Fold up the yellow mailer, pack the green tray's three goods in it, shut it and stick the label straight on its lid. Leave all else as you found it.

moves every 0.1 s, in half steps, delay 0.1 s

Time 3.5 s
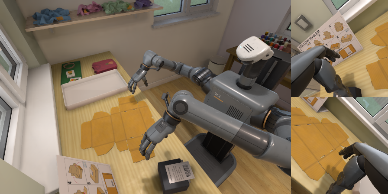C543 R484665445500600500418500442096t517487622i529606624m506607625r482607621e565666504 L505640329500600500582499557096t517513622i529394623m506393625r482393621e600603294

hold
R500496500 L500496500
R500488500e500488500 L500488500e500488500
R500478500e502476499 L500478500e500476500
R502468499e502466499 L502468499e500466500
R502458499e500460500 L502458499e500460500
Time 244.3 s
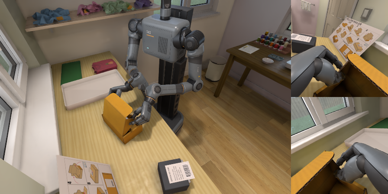C543 R442663409464557426410499543000t517536623i524557626m506545563r486543556e465661516 L476664373422557475470500595000t518463623i524443626m506455563r486457556e579663452

R520528508 L512538515t500491497i499515495e522498515
R517530507 L513536506e522496507
R515530505 L515532499
R508526510 L510522499
R500524513
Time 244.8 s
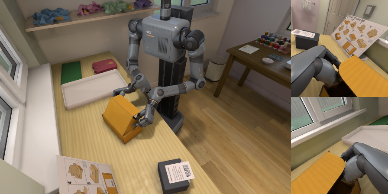C543 R446669413464557426410499543000t517536623i524557626m506545563r486543556e466662520 L480670375421557475470500595000t517463623i524445626m506455563r486457556e584663457

R499518509501498497500
hold
R502506499
hold
Lt501492498i499509497
Lt501497499i500503499
L497500499t500501500i500499500
Lt500501500i500499500
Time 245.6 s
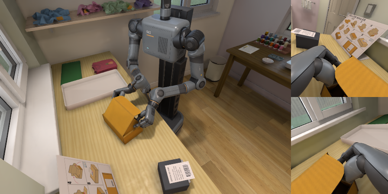C543 R446672415465557426410500543000t517537623i524555625m506545563r486543556e466663523 L481672375422557476470500596000t516465623i524445626m506455563r486457556e585662457

Lt500502500i500498500
Lt500502500i500498500
Rt500508498i499486495 Lt500506500i500493499m500500502r500501502
L500500500t500511500i501485499m500501506r500501505
Lt501513500i502484499m500502507r500502506
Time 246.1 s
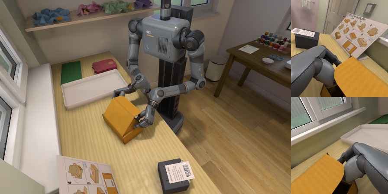C543 R446672415465557426410500543000t517537623i524554625m506545563r486543556e466663523 L480672375422557477471499596003t516468624i524442626m506455564r486458557e585662457

Lt501511500i501490500m500501507r500502506
Lt501508500i500497500m500500505r500501505
Lt501506499i500501500m500499504r500500504
hold
Lt500502500
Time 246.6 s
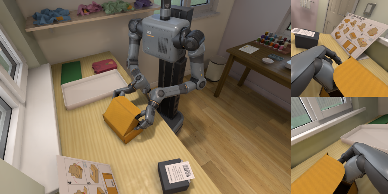C543 R446672415465557426410500543000t517536624i524554625m506545563r486543556e466663523 L481672375421557477471499596024t517483623i526427625m506457573r487460565e585662457

L500500500
L502500499
L502500499t500499500
L507500502t500498500
L513502508t500497500
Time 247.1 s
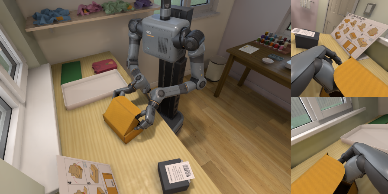C543 R446672415465557426410500543000t517536624i524554625m506545563r486543556e466663523 L481672375421557477471499596026t517485623i526428625m506456575r487460566e586662457

L526504520
L537506527t500496500
L549500512e546486522
L555494489e549480502
L558486467499502498500
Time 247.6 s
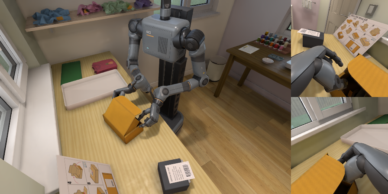C543 R446672415465557426409500543000t517536624i524553625m506545563r486543556e467663523 L489672379422557477471499596022t517480623i526428625m506456575r487460566e593660462

L552474456495508493500
L528446467488520479500
L502420482482532466500e555440393
L489408493477540459500e550424378
L487412498476542457500e538414385
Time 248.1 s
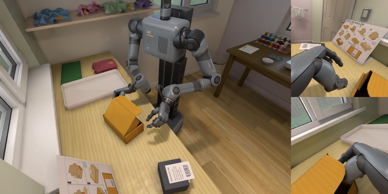C543 R446672415465557426409500542000t517536624i524553625m506545563r486543556e467663523 L499661371427566482485510598021t517479623i526428625m506456575r487460566e607650448

L480426505474542463500e525418404
L471440514472542468500
L463460528469544473500
L455476535467548480500
L451488541467550484500
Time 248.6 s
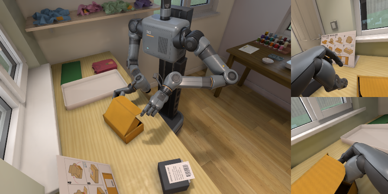C543 R446672415465557426409500542000t517536624i524553625m506545563r486543556e467663523 L493644374447584487531533589021t517479623i526428625m506456575r487460566e613630424

L450492545465550485500
L447494547465550485500
L445498549468550488500
L441510555473544495500e470492470
L439524560480538503500e464520483
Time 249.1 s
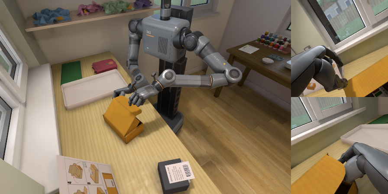C543 R446672415465557426409500543000t517536624i524553625m506545563r486543556e467663523 L480642386453587483571548551021t517479623i526428625m506456575r487460566e610622414

L443528554487532505500e464536494
L452530545491526503500e468534499
L471530525494516502500e478528504
L486528507e490522508
L496518499501500502500e498512505
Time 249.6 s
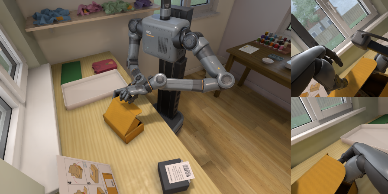C543 R446672415465557426409500543000t516536624i524553625m506545563r486543556e467663523 L467648398448584484580555525021t517479623i526428625m506456575r487460566e601628412

Le501504502
hold
hold
Rt501505499i500494498
R498502501t500501500i500500501 L499502498
Rt500499500i500501500 Lt500501501
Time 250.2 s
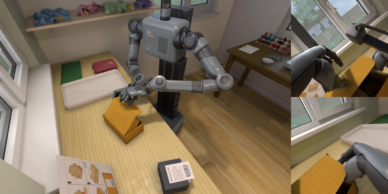C543 R446672415465557426409500542000t517535624i524553625m506545563r486543556e466663523 L466651399447583485580555524020t517479623i526428625m506456575r487460566e601629413

R498502501t500499500i500501500
Rt500498500i500502500
R499500503t500497500i500503500 Lt499501500
R499500504t500492499i501510499m500499504r500499504
R502500506t500485499i501514500m500498507r500498506e493498505 Lt499502500
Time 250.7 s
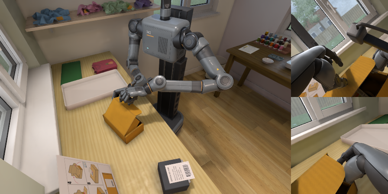C543 R446672415466558426409500542002t517532624i524556626m506545563r486543556e466663524 L466651399447583485580555524020t517478624i526428625m506456575r487460566e601629413

R508500512t500484499i502517499m500499508r500498507
R517502517t500483500i502518500m500500506r500499506
R527504529t500484500i502518500m500501505
R529504539t500487500i501515500r500500503
R506498553t500493500m500500502 Lt499502500
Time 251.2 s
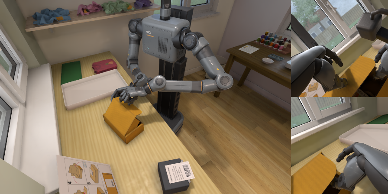C543 R448673418466558426409500542031t517513624i526577625m506543572r487540565e467664527 L466651399447583485580555524020t517479624i526428625m506456575r487460566e601629413

R475492562502498499500e477498561
R457488553504490501500
R453484534510478503500
R453482506517462505500
R456482484523448505500e421466534 Lt501501500
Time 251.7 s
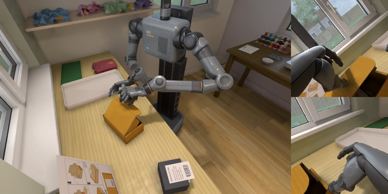C543 R444671432472560425406498534047t517503624i527589625m506544575r487540567e461662543 L466651399447583485580555524021t516480624i526428625m506456575r487460566e601629413

R457482475525442504500e413458525
R458482472525442506500e412452516 Lt501500500
R458480470525442506500e413444507
R460480470525442506500e413436501
R461482467525442504500e414428492
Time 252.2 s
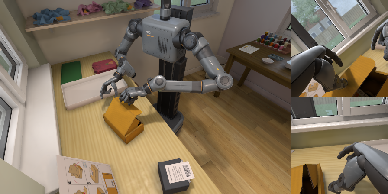C543 R434666427505576435402491482047t517503624i527589625m506544575r487540567e438651549 L466651399447583484580555524021t517480624i526428625m506456575r487460566e601629413

R461484467527442503500
R464486464527442505500
R466488459525442506500
R473490454520442510500
R479492452516442515500 Lt501500500
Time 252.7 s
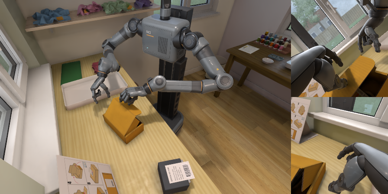C543 R425663419529589465426497433047t517503624i527589625m506544575r487540567e418631542 L466651399447583484580555524021t517479624i526428625m506456575r487460566e601629413

R484498448511442519500
R489502445508440523500
R496504440506440523500
R501506438507442525500
R506508439507442525500
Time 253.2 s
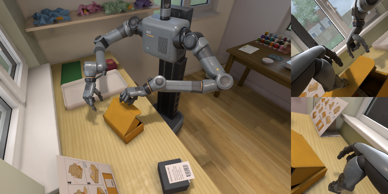C543 R421662405524596490472497404047t517503624i527589625m506544575r487540567e411618524 L466651399447583484580555524020t517479624i526428625m506456575r487460566e601629413

R510512439506442523500
R522518437503444520500 Lt499500500
R537524436499448515500
R553530434498450511500
R563534433497452510500
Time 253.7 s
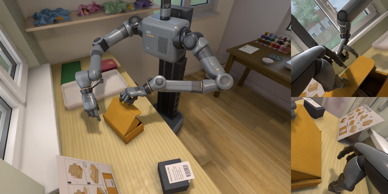C543 R425667388508600501524499403047t517503624i527589625m506544575r487540567e417613499 L466651399447583484580555524020t517479624i526428625m506456575r487460566e601629413

R566536434497454510500
R561536438496456508500
R539522461496472506500
hold
Lt500501500
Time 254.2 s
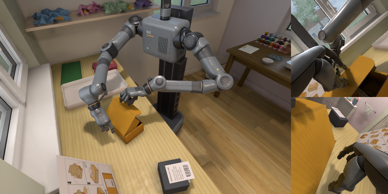C543 R440675373501600501558500419047t517503624i527589625m506544575r487540567e437612476 L466651398447583485580555525020t517478623i526428625m506456575r487460566e601629413

hold
hold
hold
R517518507 L501506497500494500500
R530530513 L501510497500490500500
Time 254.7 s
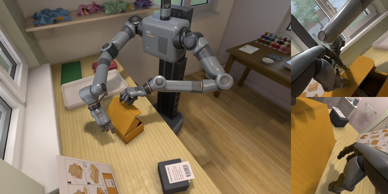C543 R440675373500600500559500419047t517503624i527589625m506544575r487540567e437613477 L466651398447583485580555524020t517478623i526428625m506456575r487460566e601629413

R524526513 L501516497500488500500t500502500
R510512509 L499518496500490500500
R504506505 L499518496500490500500
L499514496500490500500t500503501
L496516495500490500500t499503501
